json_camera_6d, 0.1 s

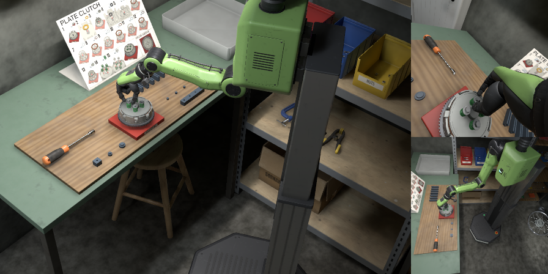R -282 -137 2082, -4 73 68, -95 -24 21, 11, tips 15 29 124, 15 65 126, 7 45 77, -10 40 68. Base. Camera 2317, 4 -73 -69
{"arm": {"position": [-0.282, -0.137, 2.082], "rotation": [-0.320, 0.641, -0.698, -0.947, -0.244, 0.209], "gripper": 0.011, "thumb": [0.015, 0.029, 0.124], "index": [0.015, 0.065, 0.126], "middle": [0.007, 0.045, 0.077], "ring": [-0.010, 0.040, 0.068]}, "base": [0.000, 0.000, 0.000]}

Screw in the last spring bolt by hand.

{"arm": {"position": [-0.282, -0.137, 2.083], "rotation": [-0.321, 0.641, -0.697, -0.946, -0.246, 0.209], "gripper": 0.008, "thumb": [0.003, 0.032, 0.124], "index": [0.027, 0.062, 0.126], "middle": [0.007, 0.045, 0.076], "ring": [-0.010, 0.040, 0.067]}, "base": [0.000, 0.000, 0.000]}
